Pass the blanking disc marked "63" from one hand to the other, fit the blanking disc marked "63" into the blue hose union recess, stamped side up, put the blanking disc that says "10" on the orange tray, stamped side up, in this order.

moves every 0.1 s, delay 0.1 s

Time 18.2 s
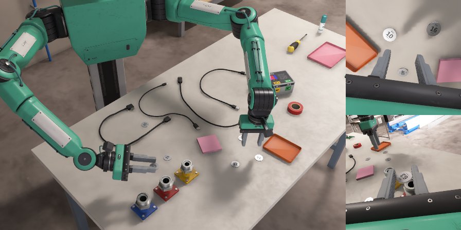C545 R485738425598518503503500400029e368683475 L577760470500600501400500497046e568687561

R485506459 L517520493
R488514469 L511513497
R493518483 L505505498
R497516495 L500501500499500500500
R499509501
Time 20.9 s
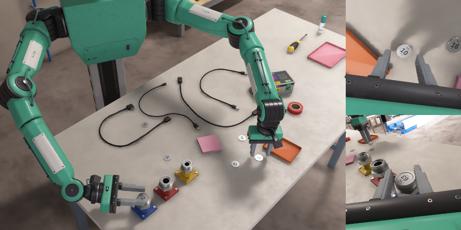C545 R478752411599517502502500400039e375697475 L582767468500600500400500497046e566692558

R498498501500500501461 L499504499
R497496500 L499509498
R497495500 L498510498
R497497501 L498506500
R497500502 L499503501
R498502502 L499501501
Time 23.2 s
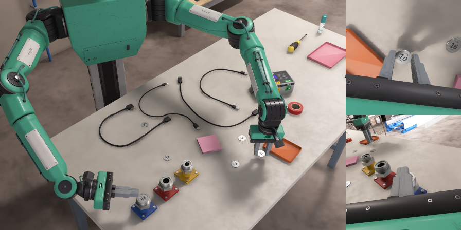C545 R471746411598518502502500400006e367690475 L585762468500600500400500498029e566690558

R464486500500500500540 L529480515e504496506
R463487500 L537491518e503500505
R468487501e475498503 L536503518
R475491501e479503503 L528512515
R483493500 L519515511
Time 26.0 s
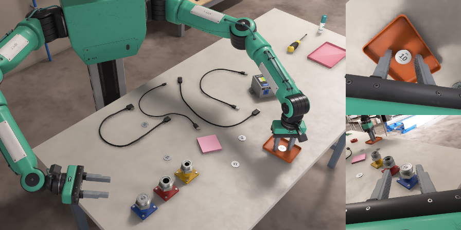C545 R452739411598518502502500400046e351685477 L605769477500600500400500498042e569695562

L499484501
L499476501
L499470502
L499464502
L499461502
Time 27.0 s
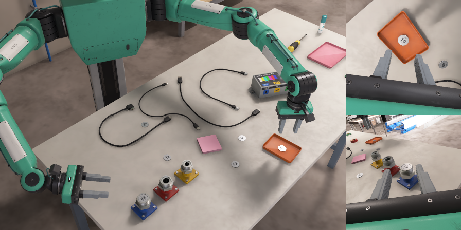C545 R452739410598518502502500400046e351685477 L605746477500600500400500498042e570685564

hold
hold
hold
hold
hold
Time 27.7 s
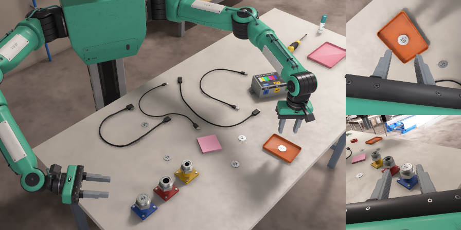C545 R452739411598518502502500400046e351685477 L605746477500600500400500498042e570685564

done
